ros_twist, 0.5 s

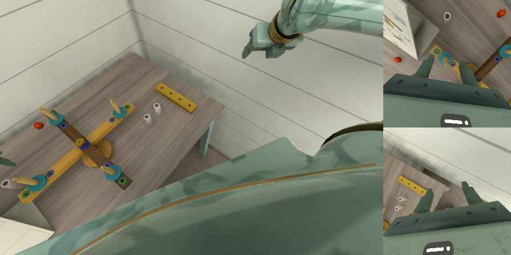R 412 -380 317, 47 -17 -86, -35 -94 -1, 68. L 365 409 216, 16 24 -96, 83 -56 0, 60. Base. Camera 99 -25 638, 43 -18 -89, -39 -92 0

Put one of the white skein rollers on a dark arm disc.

right_twist: {linear: {x: 0.000, y: 0.000, z: 0.000}, angular: {x: 0.00, y: 0.00, z: 0.00}}
right_gripper: {position: 0.068}
left_twist: {linear: {x: 0.040, y: 0.080, z: -0.039}, angular: {x: 0.11, y: -0.05, z: 0.71}}
left_gripper: {position: 0.046}
cmd_vel: {linear: {x: 0.000, y: 0.000}, angular: {z: 0.000}}
